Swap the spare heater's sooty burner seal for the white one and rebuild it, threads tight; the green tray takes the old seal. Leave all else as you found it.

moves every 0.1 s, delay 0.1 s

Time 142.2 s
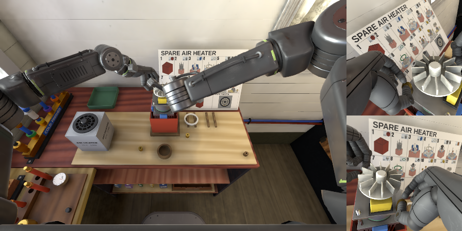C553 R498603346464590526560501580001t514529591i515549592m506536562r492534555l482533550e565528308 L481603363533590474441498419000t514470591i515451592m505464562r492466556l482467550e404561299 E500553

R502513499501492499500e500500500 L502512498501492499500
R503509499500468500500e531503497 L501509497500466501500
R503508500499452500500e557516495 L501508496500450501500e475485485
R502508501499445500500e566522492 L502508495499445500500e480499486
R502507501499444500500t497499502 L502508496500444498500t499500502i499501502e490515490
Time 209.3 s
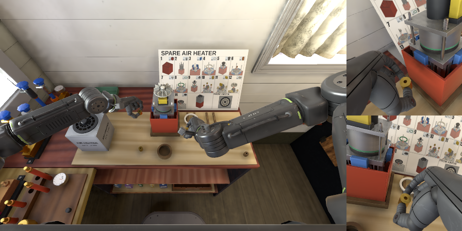C553 R513630327458590513528499596006t514526590i515551591m506537553r492535548l482534543e592559301 L464629348543589487472500404006t515474591i516449592m505462553r491465547l482465542e388580276 E500553

R508549487500495499500e511544480 L499550475500495501500
R505542492 L499545485
R503536496 L499539492
R501529498 L500532496
R500522498 L500525498
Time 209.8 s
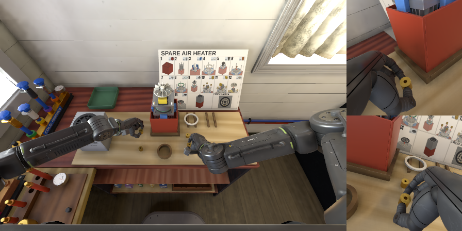C553 R516650322458590510521499598006t514526590i515551591m506537553r492535548l482534543e596577294 L464649338543590490479499402006t515474591i516449592m505462553r491465547l482465542e388588270 E500553

R500514498 L500515499
hold
hold
hold
R500500500
